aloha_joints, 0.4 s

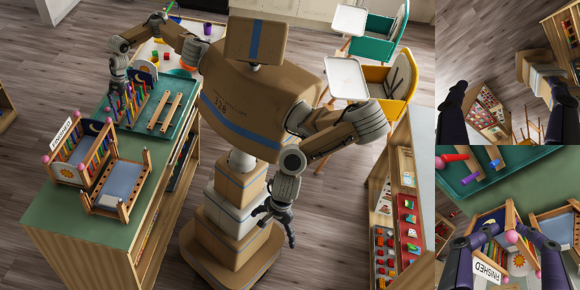R joints 109 108 -117 105 -66 -6 -6, 245 -586 213, 28 2 -96, -3 100 1, 25, tips 0 -22 146, 0 21 147. L joints -19 145 17 119 -50 37 -118, 324 373 414, 0 0 -100, 0 -100 0, 126, tips 0 75 146, 0 -74 147. Torso joints 657. Base. Camera 861 604 1439, -49 -43 -76, -69 72 4
[-0.333, 2.525, 0.305, 2.085, -0.881, 0.641, -2.067, 1.00, 0.000, 0.075, 0.146, 0.000, -0.074, 0.147, 1.896, 1.890, -2.042, 1.835, -1.150, -0.105, -0.110, 0.20, 0.000, -0.022, 0.146, 0.000, 0.021, 0.147, 0.657, 0.000, 0.000, 0.000]

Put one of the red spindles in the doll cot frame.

[-0.336, 2.526, 0.305, 2.085, -0.880, 0.638, -2.067, 1.00, 0.000, 0.075, 0.146, 0.000, -0.074, 0.147, 1.876, 1.954, -2.153, 1.455, -0.967, 0.092, -0.509, 0.20, 0.000, -0.022, 0.146, 0.000, 0.020, 0.146, 0.658, 0.000, 0.000, 0.000]
